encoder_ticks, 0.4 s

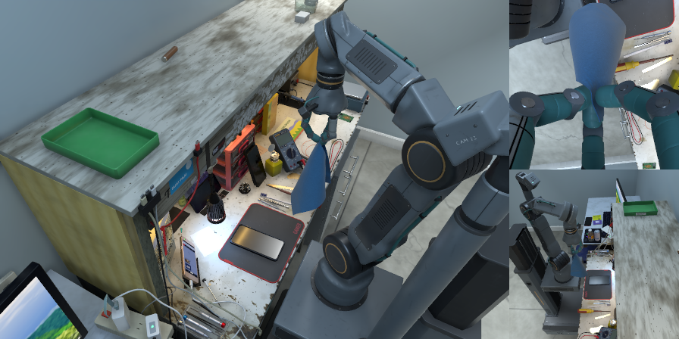R joints 35 -18 101 -45 125 -33, 224 -121 1168, -7 2 -100, 69 -72 -6, 0, tips 0 -7 144, 8 5 142, -4 1 142. Torso joints 396. Camera 93 568 1689, 30 -67 -68, -89 -45 4
2444,1847,3198,1532,3476,1673,0,0,-7,144,8,5,142,-4,1,142,396

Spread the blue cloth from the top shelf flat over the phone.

2630,1848,3237,1540,3414,1288,31,0,18,124,-20,-12,116,26,-14,114,396
